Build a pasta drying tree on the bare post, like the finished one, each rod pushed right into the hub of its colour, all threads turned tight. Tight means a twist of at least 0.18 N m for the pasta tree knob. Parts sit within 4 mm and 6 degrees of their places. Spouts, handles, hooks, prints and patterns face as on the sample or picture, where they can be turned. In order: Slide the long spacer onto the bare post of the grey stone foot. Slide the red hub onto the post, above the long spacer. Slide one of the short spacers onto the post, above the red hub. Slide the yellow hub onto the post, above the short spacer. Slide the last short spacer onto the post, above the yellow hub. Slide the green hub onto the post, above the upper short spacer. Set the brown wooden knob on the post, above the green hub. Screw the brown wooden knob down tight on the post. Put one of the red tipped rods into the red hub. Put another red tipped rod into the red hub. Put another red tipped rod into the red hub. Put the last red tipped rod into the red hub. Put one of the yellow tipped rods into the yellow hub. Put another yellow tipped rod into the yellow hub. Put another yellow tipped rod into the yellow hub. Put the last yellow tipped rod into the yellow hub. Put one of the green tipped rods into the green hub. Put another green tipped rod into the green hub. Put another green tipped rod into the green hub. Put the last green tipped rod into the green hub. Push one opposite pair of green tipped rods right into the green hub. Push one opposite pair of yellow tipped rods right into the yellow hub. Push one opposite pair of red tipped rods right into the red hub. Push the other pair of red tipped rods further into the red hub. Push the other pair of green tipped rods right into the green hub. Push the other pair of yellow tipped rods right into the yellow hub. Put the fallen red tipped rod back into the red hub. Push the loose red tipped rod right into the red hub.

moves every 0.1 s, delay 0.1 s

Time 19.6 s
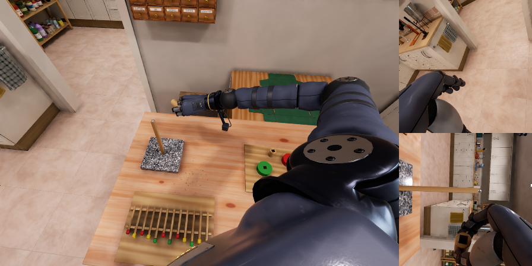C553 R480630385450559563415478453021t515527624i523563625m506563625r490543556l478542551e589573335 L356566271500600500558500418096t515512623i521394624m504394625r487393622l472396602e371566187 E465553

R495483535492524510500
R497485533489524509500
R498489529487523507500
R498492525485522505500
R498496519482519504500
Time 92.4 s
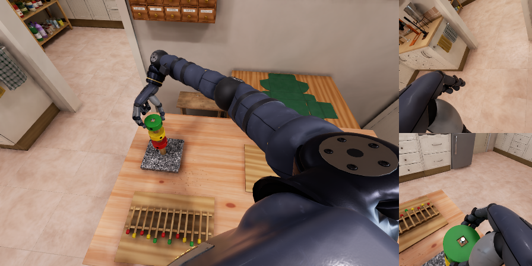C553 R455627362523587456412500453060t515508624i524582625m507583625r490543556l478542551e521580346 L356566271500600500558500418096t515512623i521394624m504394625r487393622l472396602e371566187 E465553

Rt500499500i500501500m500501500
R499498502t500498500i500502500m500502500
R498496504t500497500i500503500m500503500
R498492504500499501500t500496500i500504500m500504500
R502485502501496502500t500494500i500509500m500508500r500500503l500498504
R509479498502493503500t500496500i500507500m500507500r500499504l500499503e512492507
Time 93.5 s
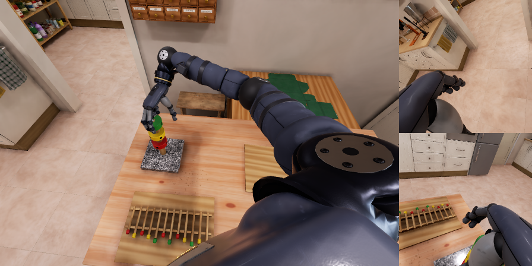C553 R467621354522591466424495436078t515500625i524593625m507593625r490541563l478540557e539582348 L356566271500600500558500418096t515512623i521394624m504394625r487393622l472396602e371566187 E465553

R548518465502484508500e554507490
R549520467502485508500r500499501l501500501e553503488
R551521469503486507500r500499501
R552522472503486507500
R552523474502486507500r500500501
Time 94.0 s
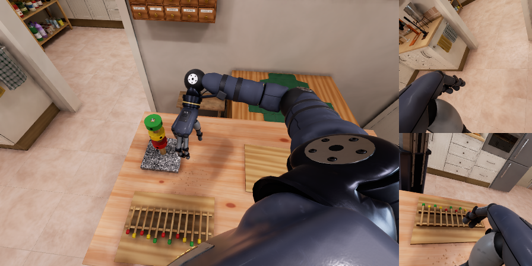C553 R497632334516597479449490414078t515500625i524593625m507593625r490540565l479540559e569585341 L356566271500600500558500418096t515512623i521394624m504394625r487393622l472396602e371566187 E465553

R552525476502487506500
R551525479503488505500
R552526481503488504500
R553527483503489503500
R553528486503489503500
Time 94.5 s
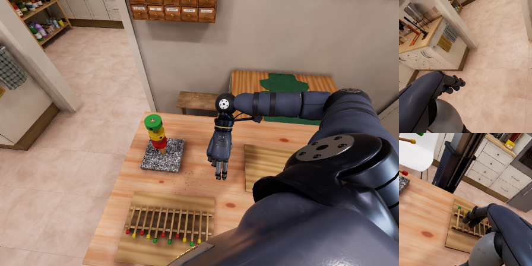C553 R525646322510599488472491404078t515500625i524593625m507593625r490541566l479540559e592578331 L356566271500600500558500418096t515512623i521394624m504394625r487393622l472396602e371566187 E465553

R552528489503489503500
R552529492503489502500
R553529495503489502500
R552531498502489503500
R551531501503488503500
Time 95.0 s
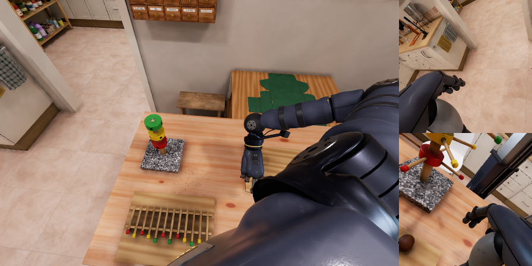C553 R554662318506600495493496400078t515500625i524593625m507593625r490541566l479540559e604566324 L356566271500600500558500418096t515512623i521394624m504394625r487393622l472396602e371566187 E465553

R544529503503488503500
R535526504502489503500
R522519503502492503500
R511511502502494502500
R503505501501497501500
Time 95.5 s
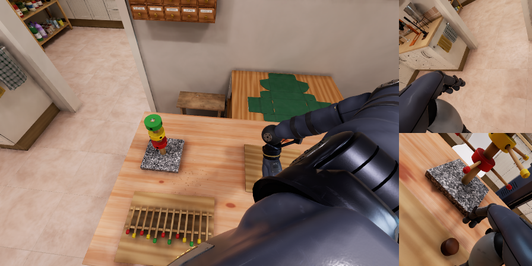C553 R572675319501600500511499401078t515500625i524593625m507593625r490541566l479540559e606565322 L356566271500600500558500418096t515512623i521394624m504394625r487393622l472396602e371566187 E465553

hold
hold
R500503500t500503500i500496500m500497500
R500507500t500511500i500488500m500488500
R500511499t500511500i500488500
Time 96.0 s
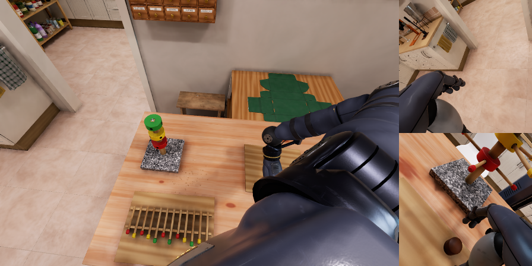C553 R573677320500600500514500401074t515502625i524591625m507591625r490541566l479540559e606566322 L356566271500600500558500418096t515512623i521394624m504394625r487393622l472396602e371566187 E465553

R499514499t500511500i500489500m500488500
R500515500t500508500i500495500m500495500
R500513500t500503500i500497500m500496500
R500510499t500503500
R500506499i500498500m500497500
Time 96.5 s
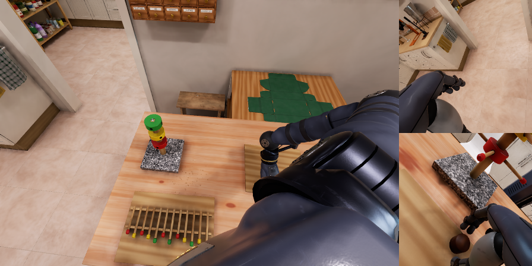C553 R573684319500600500514500401048t515515625i524578625m507578626r490541566l479540559e604572321 L356566271500600500558500418096t515512623i521394624m504394625r487393622l472396602e371566187 E465553

R500503500t500508499i499495500m500495499r500500498l500500499
Rt500501500i500499500m499500500r500499500l500499501
Ri500501500m500502500
Rr500500501l500500501
Rt500504500i500495500m500495500
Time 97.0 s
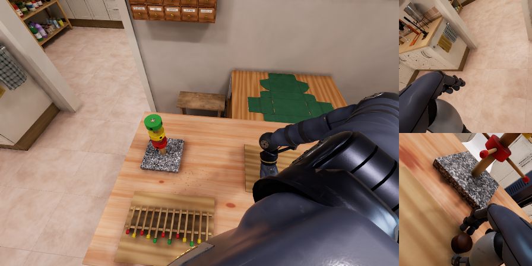C553 R573686319500600500514500401043t515518624i524576625m506576625r490540566l479539560e604573321 L356566271500600500558500418096t515512623i521394624m504394625r487393622l472396602e371566187 E465553

Rt500505500i500495500m500495500
Rt500506500i500495500m500495500
Rt500505500i500495500m500495500
Rt500505500i500495500m500495500
Rt500504500i500495500m500495500
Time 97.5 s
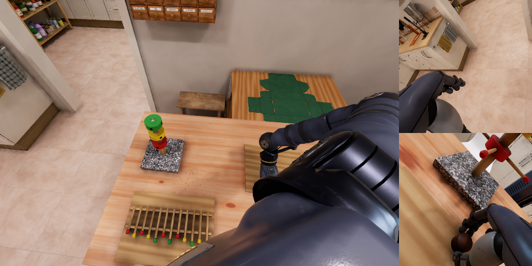C553 R573686319500600500514500401030t515524625i524569625m506569625r490540566l478539560e604573321 L356566271500600500558500418096t515512623i521394624m504394625r487393622l472396602e371566187 E465553

Rt500502500i500494500m500495500
Rt500503499i500498499m500499499
Rt501511497i499496498m500497498r500500498l500500498
Rt501518495i499494498m500494497r500500497l501500497
Rt501518495i499492498m500493497r500500497
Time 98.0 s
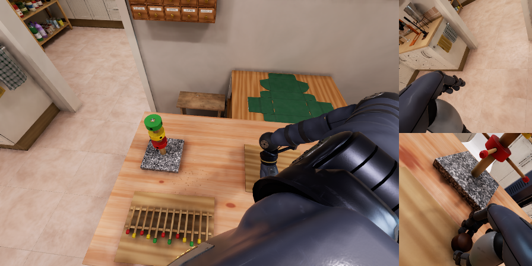C553 R573686319500600500514500401025t515526624i524567625m506567625r490540565l478539559e604573321 L356566271500600500558500418096t515512623i521394624m504394625r487393622l472396602e371566187 E465553

Rm499492497r500500497l501501497
Rr500500497
Rt502516496r500500497l500500498
Rr500500497l500500498
R500499500
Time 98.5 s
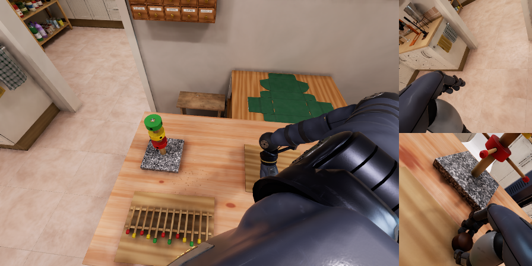C553 R573686319500600500514500401024t515527624i524566625m506567625r490540560l479540555e604573321 L356566271500600500558500418096t515512623i521394624m504394625r487393622l472396602e371566187 E465553

R500496500r500501497l500501498
R500491500
R500487500
R500484500i498491498r500501499l500501498
R500487500
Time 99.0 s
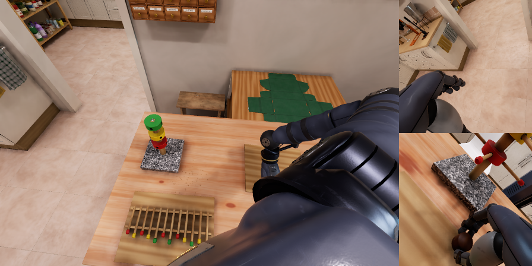C553 R573681319500600501514501401024t515527624i524566625m506567625r490541557l478541552e605570321 L356566271500600500558500418096t515512623i521394624m504394625r487393622l472396602e371566187 E465553

R500492500
R500496500r499501499
hold
hold
hold
R491492502
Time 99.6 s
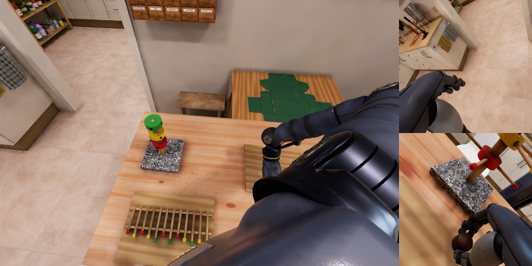C553 R573678319500600500514500401024t515527624i524566625m506566625r490542556l478542551e606567321 L356566271500600500558500418096t515512623i521394624m504394625r487393622l472396602e371566187 E465553

R480484505
R468476509
R458471512499500500500
R454469514499501500500
R453470514e487511511
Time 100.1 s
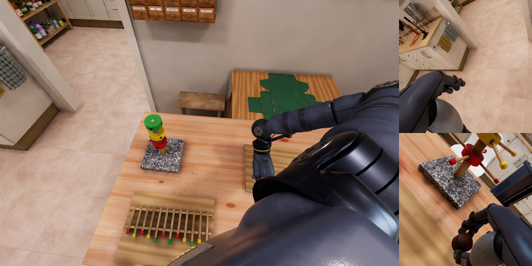C553 R560668323500600500514500401024t515527624i524566625m506566625r490542556l478542551e604567323 L356566271500600500558500418096t515512623i521394624m504394625r487393622l472396602e371566187 E465553

R454471514500502500500
R453471514
R453471514499502501500
R453471515499502501500
R453472516499502501500
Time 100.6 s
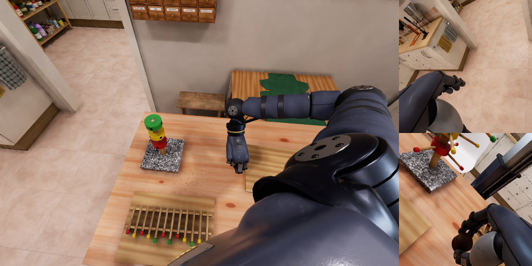C553 R534652331500600499511499401024t515527624i524566625m506566625r490542556l478542551e595576330 L356566271500600500558500418096t515512623i521394624m504394625r487393622l472396602e371566187 E465553

R453473516498503501500
R453473516
R453473515499502500500
R453474516499503501500t500516496m501493498r500501500
R452474517499503501500e457499517
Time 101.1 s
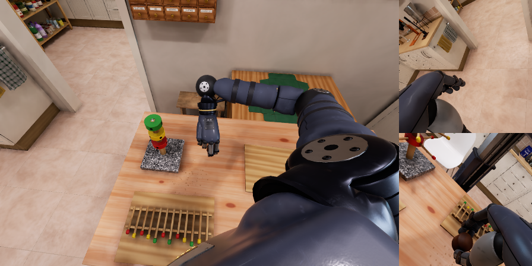C553 R511638339499600497507497400024t515527624i524566625m506566625r490542556l478542551e575585339 L356566271500600500558500418096t515512623i521394624m504394625r487393622l472396602e371566187 E465553

R452475517499503500500e455490518
R452476517500504500500e454486517
R452477518500504500500e454482515
R451477519501504499500e451482511
R451479520502504499500e447484506
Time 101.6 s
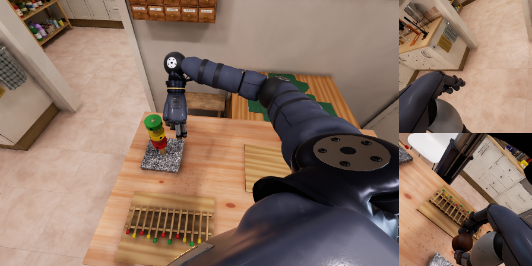C553 R484624349498600495500495400024t514527624i524566625m507567625r490543556l478542551e550580348 L356566271500600500558500418096t515512623i521394624m504394625r487393622l472396602e371566187 E465553

R452483520503505498500t503516495
R457490519503505497500
R466497516503505498500
R480503511503504499500
R492506506502503500500
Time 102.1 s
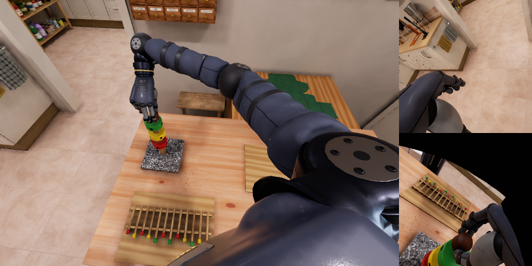C553 R458616360503600498491499400024t515527624i524566626m507567625r490543556l478542551e522572349 L356566271500600500558500418096t515512623i521394624m504394625r487393622l472396602e372566187 E465553

R498505502
hold
hold
hold
R501501500
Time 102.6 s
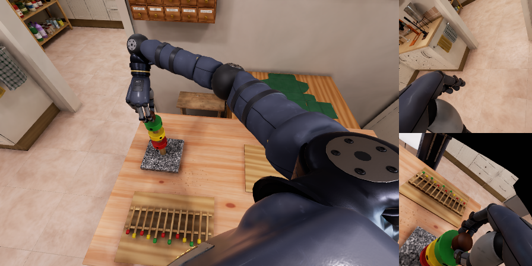C553 R455617362503600500488500401024t515527624i524566626m507567625r490543556l478542551e519572348 L356566271500600500558500418096t515512623i521394624m504394625r487393622l472396602e371566187 E465553

R501503501
R501505501500500499500
R501506501
R500505500
R500503500
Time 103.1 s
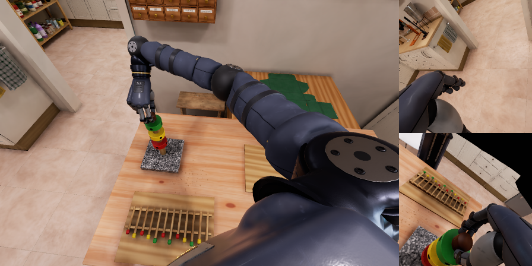C553 R455619362504600500488500401024t515527624i524566626m507567625r490543556l478542551e519572348 L356566271500600500558500418096t515512623i521394624m504394625r487393622l472396602e371566187 E465553

hold
hold
R501502500500516500500t503523492i498487495m499487495
R501502500500532500500t503528490i498484494m499485494e534510506
R501502501500541500500t503529490
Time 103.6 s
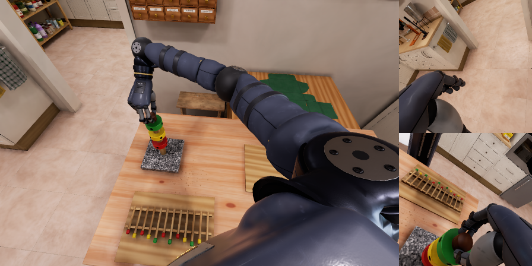C553 R456620362504600500472501404023t516527624i524566625m506566625r490543556l478542551e522574348 L356566271500600500558500418096t515512623i521394624m504394625r487393622l472396602e372566187 E465553

R501502501500547500500
R501502501500549500500i497485495
R501502500500549501500e549506499
R501502500500549501500
R501502500499548501500
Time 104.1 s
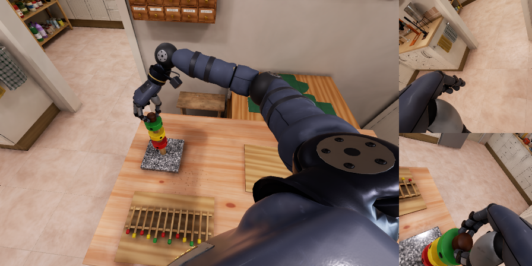C553 R456620362502600498408501460023t516528624i524565625m506566625r490543556l478542551e546579349 L356566271500600500558500418096t515512623i521394624m504394625r487393622l472396602e371566187 E465553

R501502500499546500500
R501502500500545500500e516505495
R501502500500545500500
R501502500500546500500
R501502500500548500500
